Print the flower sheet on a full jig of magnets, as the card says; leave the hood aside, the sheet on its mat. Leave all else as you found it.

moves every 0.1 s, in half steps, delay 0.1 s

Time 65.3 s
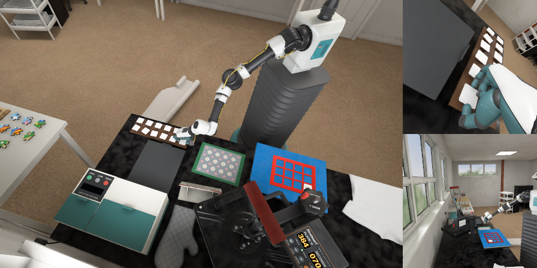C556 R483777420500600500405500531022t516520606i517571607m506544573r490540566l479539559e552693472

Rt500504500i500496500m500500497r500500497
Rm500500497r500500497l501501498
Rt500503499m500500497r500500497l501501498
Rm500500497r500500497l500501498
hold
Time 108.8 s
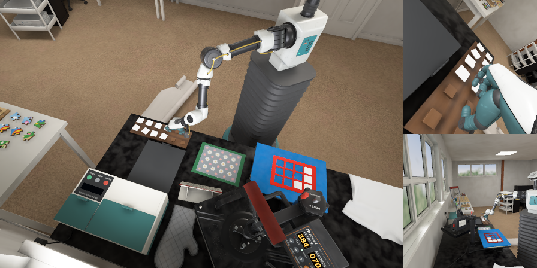C556 R467768434497600509402495521027t516517607i516576608m506544574r490540566l478539560e520658472

R442516574483516496500
R463514550487510497500
R486508526
R500500510498502500500
R504494501
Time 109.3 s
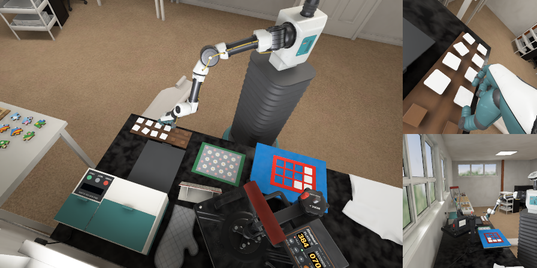C556 R457772446500600500404500530027t516517607i516576608m506544574r490540566l478539560e519664481

hold
hold
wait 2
R506492500
R508490500
hold
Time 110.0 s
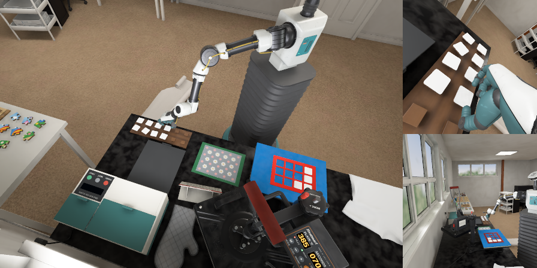C556 R458772446500600500404500530027t516517607i516576608m506544574r490540566l478539560e519664482

hold
hold
R501502498
R501512498
R504518501
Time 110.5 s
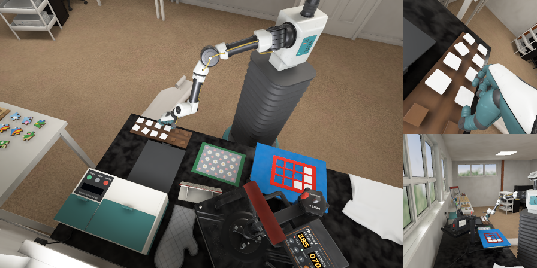C556 R457773445500600500404500530027t516517607i516576608m506544574r490540566l478539560e519665482

R504512501
R504506501
R504502501
hold
R504496499
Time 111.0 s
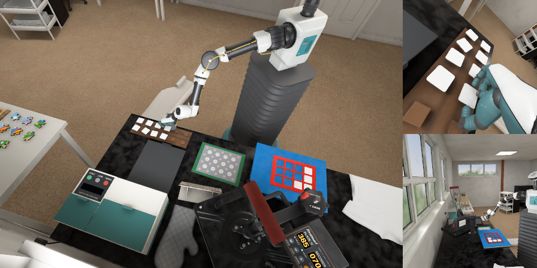C556 R458777445500600500405500530027t516517607i516576608m506544574r490540566l478539560e521673486

hold
Rt501506500i501494500
hold
Ri501494500
Rt499498499i500499499
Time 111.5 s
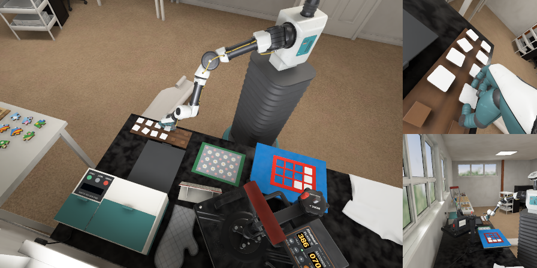C556 R458777445500600500404500530021t517521607i517572608m506544574r490540566l478539560e522674486

Rt499500499i500497498m500500499r500500499l501500499
Rt500502499i501496498m500500497r500500497l501500497
hold
Rt501504499i501496499m500500497r500500497l501500497
Rm500500497r500500497l500500497
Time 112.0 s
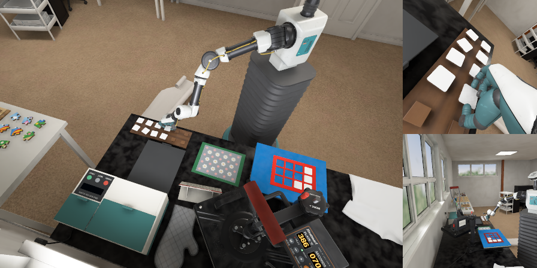C556 R458777445500600500404500530021t517521607i517571607m506544571r490540563l479539557e521674486

Rm500500497
Rm500500497r500500497l500501498
R504492501
R502486500m500500497r499501498l500501498
R507476494
